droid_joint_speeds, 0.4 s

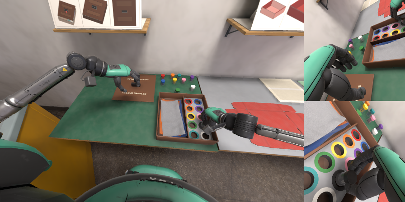R joints 82 77 -111 131 22 -50 63, 403 -234 69, 7 -14 -99, 95 30 2, 24, tips 16 26 125, 24 65 126, 7 65 125, -10 43 56, -22 42 51. L joints 31 64 -25 121 -93 56 160, 455 163 227, 13 -20 -97, -54 81 -24, 50, tips 15 -14 124, 21 -79 126, 4 -79 125, -13 -79 122, -28 -82 109. Torso joints 273. Base. Head 8 46. Camera 120 11 560, 62 10 -78, 14 -99 -1

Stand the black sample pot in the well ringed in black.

[0.07, -0.05, -0.16, -0.06, -0.11, 0.05, 0.11, 0.90, 0.000, 0.000, 0.000, 0.000, 0.000, 0.000, 0.000, 0.000, 0.000, 0.000, 0.000, 0.000, 0.000, 0.000, 0.000, 0.00, 0.00, 0.00, 0.00, 0.00, 0.00, 0.00, 0.48, 0.000, 0.000, 0.000, 0.000, 0.000, 0.000, 0.000, 0.000, 0.000, 0.000, 0.000, 0.000, 0.000, 0.000, 0.000, -0.002, 0.000, 0.000, 0.000, 0.00, 0.00]
